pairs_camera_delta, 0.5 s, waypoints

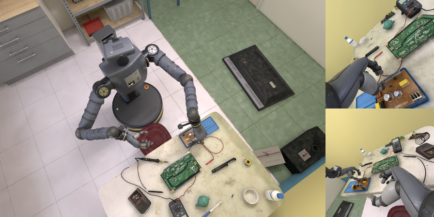R -92 186 1250, 83 -22 51, 40 87 -28, 54, tips 16 12 124, 18 90 128, 4 71 120, -11 54 110, -23 43 93. L 227 199 1318, 3 38 92, -51 -79 34, 25, tips 15 -28 124, 23 -67 125, 6 -69 125, -9 -40 63, -22 -39 57. Base. Camera 2137, -4 -38 -93

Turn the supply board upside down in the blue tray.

R: position x=+0 y=+0 z=+0 grip=+42 thumb thumb_x=-1 thumb_y=-24 thumb_z=-1 index index_x=+3 index_y=+15 index_z=-3 middle middle_x=+0 middle_y=+35 middle_z=+5 ring ring_x=-1 ring_y=+53 ring_z=+11 little little_x=-5 little_y=+61 little_z=+9 | L: position x=+0 y=+0 z=+0 grip=-1 thumb thumb_x=+0 thumb_y=+1 thumb_z=+0 index index_x=+0 index_y=+0 index_z=+1 middle middle_x=+0 middle_y=+1 middle_z=+0 ring ring_x=-1 ring_y=-1 ring_z=-2 little little_x=+0 little_y=-1 little_z=-1 | base forward=+0 left=+0 turn_left=+0.0
